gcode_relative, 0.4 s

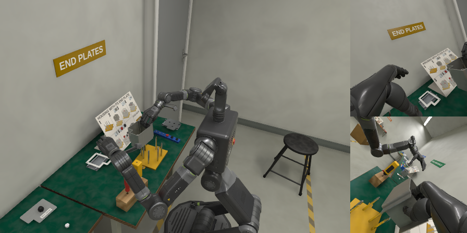R 434 8 240, 22 39 -90, 2 92 40, 0, tips 15 37 124, 21 53 124, 4 52 124, -12 51 121, -27 57 109. L 465 342 309, 39 -49 -78, -78 27 -56, 96, tips 15 12 123, 21 -106 124, 4 -106 125, -13 -107 122, -28 -104 102. Base. Camera -143 1134 1138, 28 -79 -54, -92 -38 7

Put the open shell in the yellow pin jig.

T1 G91 G1 X-34.6 Y-50.6 Z-19.4 A-3.7 B-4.5 C4.5 S0.4
T2 G91 G1 X-0.5 Y-0.6 Z0.4
